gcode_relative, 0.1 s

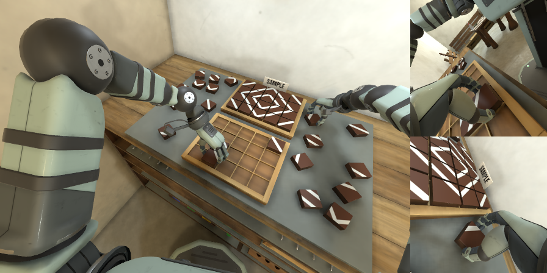R 677 -339 34, -1 0 -100, 97 24 -1, 49, tips 12 8 105, 20 69 106, 5 69 105, -8 34 55. L 420 41 50, -9 -4 -99, 39 92 -7, 45, tips 13 -11 105, 20 -68 105, 5 -68 105, -9 -36 47. Base. Camera 130 12 522, 61 11 -79, 17 -99 0

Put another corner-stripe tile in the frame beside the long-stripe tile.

T1 G91 G1 X0.0 Y0.0 Z0.0 A0.0 B0.0 C0.0 S31.2
T1 M100 (thumb) -0.1 6.9 -1.0
T1 M100 (index) 0.0 -2.9 0.0
T1 M100 (middle) 0.0 -3.1 -0.2
T1 M100 (ring) 0.0 0.0 -3.1
T2 G91 G1 X-0.2 Y0.4 Z-0.6 A0.7 B-1.5 C0.2 S30.2
